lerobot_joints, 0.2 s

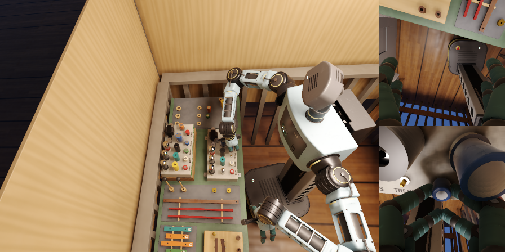R joints 49 52 -78 122 -110 88 -16, 309 -156 894, -20 3 -98, -12 -99 -1, 16, tips 19 -16 129, 19 16 130, -19 5 126, -19 -5 126. L joints 103 85 -88 133 -79 100 -41, 340 301 1119, 0 0 -100, 0 -100 0, 112, tips 19 66 131, 19 -66 131, -19 -66 131, -19 66 131. Torso joints 782. Base. Camera 534 432 2176, 0 -53 -85, -97 19 -12
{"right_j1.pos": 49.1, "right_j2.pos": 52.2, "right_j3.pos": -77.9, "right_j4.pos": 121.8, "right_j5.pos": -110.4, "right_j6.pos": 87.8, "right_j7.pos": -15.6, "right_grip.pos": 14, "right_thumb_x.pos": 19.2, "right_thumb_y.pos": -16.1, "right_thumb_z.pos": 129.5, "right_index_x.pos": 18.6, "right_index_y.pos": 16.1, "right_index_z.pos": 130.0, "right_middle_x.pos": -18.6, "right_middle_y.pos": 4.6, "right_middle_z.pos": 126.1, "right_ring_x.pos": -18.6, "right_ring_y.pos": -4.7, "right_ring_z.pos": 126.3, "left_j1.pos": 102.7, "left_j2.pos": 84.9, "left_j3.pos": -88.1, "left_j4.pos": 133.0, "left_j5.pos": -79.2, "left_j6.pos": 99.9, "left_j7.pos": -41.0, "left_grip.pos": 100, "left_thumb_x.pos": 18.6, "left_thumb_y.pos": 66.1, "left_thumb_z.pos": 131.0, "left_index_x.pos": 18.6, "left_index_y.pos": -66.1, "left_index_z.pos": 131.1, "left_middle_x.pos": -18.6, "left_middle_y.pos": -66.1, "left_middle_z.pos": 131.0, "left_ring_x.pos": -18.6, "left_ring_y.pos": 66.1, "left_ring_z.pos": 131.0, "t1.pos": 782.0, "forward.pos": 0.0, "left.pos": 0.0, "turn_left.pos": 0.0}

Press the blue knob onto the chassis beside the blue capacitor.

{"right_j1.pos": 48.1, "right_j2.pos": 51.7, "right_j3.pos": -78.8, "right_j4.pos": 120.2, "right_j5.pos": -111.7, "right_j6.pos": 86.5, "right_j7.pos": -16.4, "right_grip.pos": 0, "right_thumb_x.pos": 19.0, "right_thumb_y.pos": 16.1, "right_thumb_z.pos": 109.6, "right_index_x.pos": 18.6, "right_index_y.pos": -30.5, "right_index_z.pos": 92.2, "right_middle_x.pos": -18.6, "right_middle_y.pos": -28.1, "right_middle_z.pos": 97.1, "right_ring_x.pos": -18.6, "right_ring_y.pos": 28.4, "right_ring_z.pos": 97.1, "left_j1.pos": 102.7, "left_j2.pos": 84.7, "left_j3.pos": -88.0, "left_j4.pos": 132.8, "left_j5.pos": -79.2, "left_j6.pos": 99.9, "left_j7.pos": -40.9, "left_grip.pos": 100, "left_thumb_x.pos": 18.6, "left_thumb_y.pos": 66.1, "left_thumb_z.pos": 131.0, "left_index_x.pos": 18.6, "left_index_y.pos": -66.1, "left_index_z.pos": 131.0, "left_middle_x.pos": -18.6, "left_middle_y.pos": -66.1, "left_middle_z.pos": 131.0, "left_ring_x.pos": -18.6, "left_ring_y.pos": 66.1, "left_ring_z.pos": 131.0, "t1.pos": 781.8, "forward.pos": 0.0, "left.pos": 0.0, "turn_left.pos": 0.0}
